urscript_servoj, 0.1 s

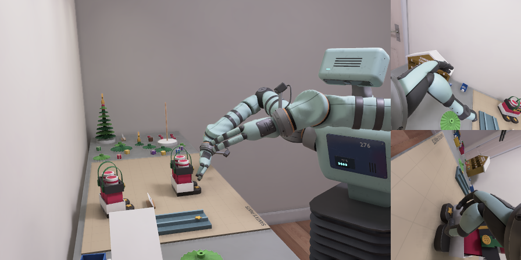R joints 104 147 -120 121 150 -30 -86, 347 -514 45, 34 -19 -92, 75 64 14, 16, tips 14 19 90, 14 60 91, 5 36 63. L joints 123 51 -82 83 90 -35 115, 670 -61 329, 8 -89 -46, -99 -10 2, 81, tips 13 20 98, 18 -99 98, 3 -99 100. Torso joints 123. Base. Camera 1331 543 539, -66 -72 -20, -73 68 -3
servoj([1.8082, 2.5690, -2.0870, 2.1205, 2.6259, -0.5210, -1.5043]) # right
rq_move(203) # right
set_thumb([0.014, 0.019, 0.090]) # right
set_index([0.014, 0.060, 0.091]) # right
set_middle([0.005, 0.036, 0.063]) # right
servoj([2.1442, 0.8830, -1.4392, 1.4561, 1.5759, -0.6036, 2.0012]) # left
rq_move(0) # left
set_thumb([0.013, 0.020, 0.098]) # left
set_index([0.018, -0.099, 0.098]) # left
set_middle([0.003, -0.099, 0.100]) # left
set_torso([0.123])
set_base([0.000, 0.000, 0.0000])

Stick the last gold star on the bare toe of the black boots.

servoj([1.7995, 2.5708, -2.0745, 2.1290, 2.6234, -0.5190, -1.4958]) # right
set_thumb([0.014, 0.019, 0.091]) # right
set_index([0.014, 0.060, 0.092]) # right
servoj([2.1443, 0.8846, -1.4391, 1.4580, 1.5753, -0.6035, 2.0021]) # left
set_thumb([0.013, 0.021, 0.098]) # left
set_middle([0.003, -0.099, 0.099]) # left
set_base([0.000, 0.000, -0.0006])
